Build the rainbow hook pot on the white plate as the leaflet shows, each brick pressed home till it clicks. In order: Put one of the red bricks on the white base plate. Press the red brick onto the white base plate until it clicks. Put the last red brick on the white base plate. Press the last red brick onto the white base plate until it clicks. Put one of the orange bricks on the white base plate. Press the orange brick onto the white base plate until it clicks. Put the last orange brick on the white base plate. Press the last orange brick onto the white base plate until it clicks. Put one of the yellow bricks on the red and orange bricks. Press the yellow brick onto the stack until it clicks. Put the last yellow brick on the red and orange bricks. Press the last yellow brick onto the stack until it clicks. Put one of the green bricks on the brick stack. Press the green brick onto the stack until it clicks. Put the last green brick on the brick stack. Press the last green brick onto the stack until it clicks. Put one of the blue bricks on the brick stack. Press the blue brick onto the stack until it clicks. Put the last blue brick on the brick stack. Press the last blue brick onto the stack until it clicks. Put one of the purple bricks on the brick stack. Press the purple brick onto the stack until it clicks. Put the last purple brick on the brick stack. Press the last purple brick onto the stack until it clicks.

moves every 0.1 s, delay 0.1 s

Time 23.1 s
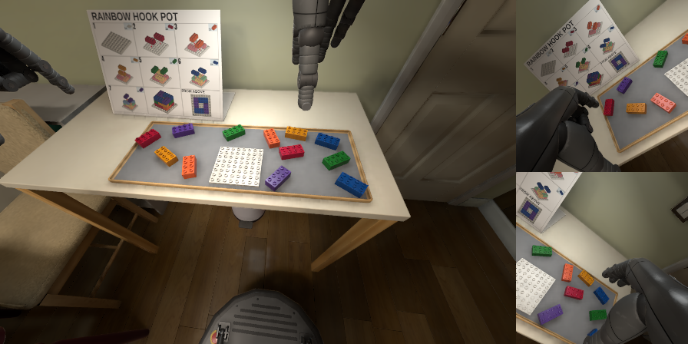C553 R512526309500600499511501599096t515488623i521606624m504606625r487607622l472604602e586495266 L421532304500600500490500401072t515512623i515395624m506456574r490459566l479462560e366532248 E506539

Ri495500500m501443468r501440477l505454502 Ll500499499
Rm502453454r502441452l507437478
Ri498500500m502477460r505466447l506452454
Rr503492467l504481457
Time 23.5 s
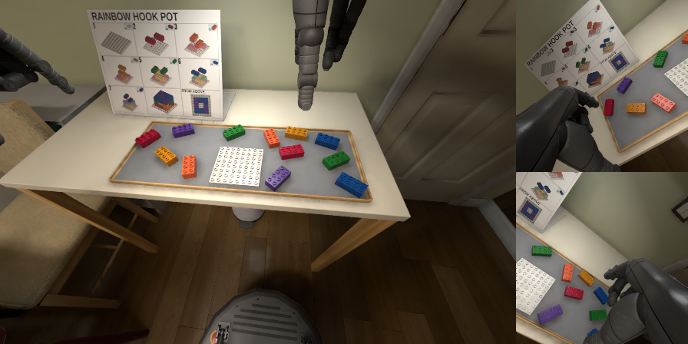C553 R512526309500600499511501599074t515488623i516605624m505549596r488548600l474558604e586495266 L421532304500600500490500401072t515512623i515395624m506456574r490459566l479461559e366532248 E506539

Rm501499492r500499492l500500479
Rr500500498l501500496
Rm500500499r499500498l501500497
hold
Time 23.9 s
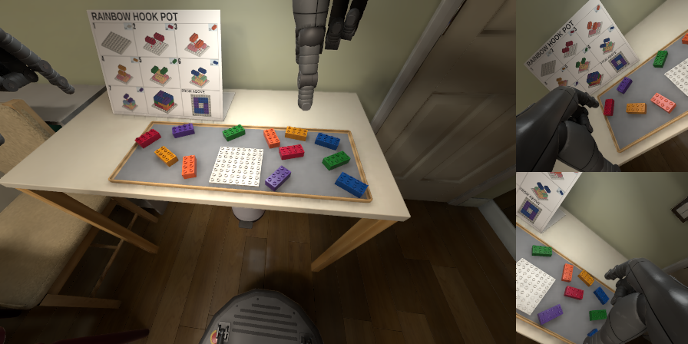C553 R512526309500600499511501599072t515488623i516605624m507544574r490539569l478539562e586495266 L421532304500600500490500401072t515512623i515395624m506456574r490459566l479461559e366532248 E506539

Rl500500498
Rl500500499
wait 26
R492502495497500506500t500502501i500498501
R481506491493501514500t500507501i500493501
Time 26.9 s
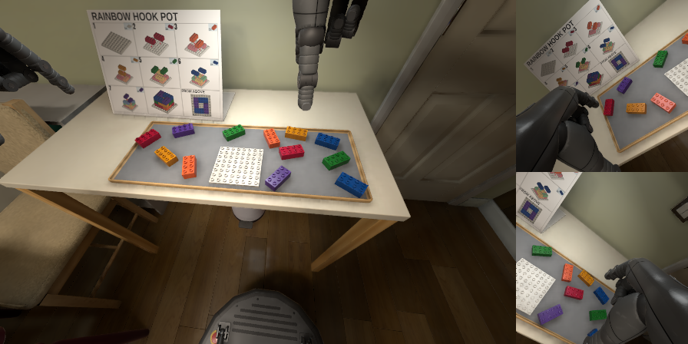C553 R512526309500600499511501599072t515488623i516605624m506544574r490540566l479539559e586495266 L421532304500600500490500401072t515512623i515395624m506456574r490459566l479461559e366532248 E506539

R467510485486503525500t500512501i500489501
R457510480480505533500t500514501i500488501
R452504476475508537500i499487500
R450496474472510539500i499487500e502523517
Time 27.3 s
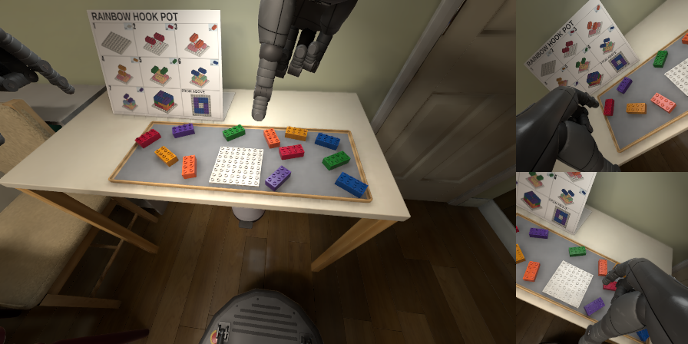C553 R497529302466592481511524596052t515501627i516593625m506544574r490540566l479539559e586500271 L421532304500600500490500401072t515512623i515395624m506456574r490459566l479461559e366532248 E506539

R454488476470512538500t500503498i500488500
R458482478468514536500t500508499i500489500
R464475483466515534500t500511500i500495500
R469471487465515532500t500511500i500496500
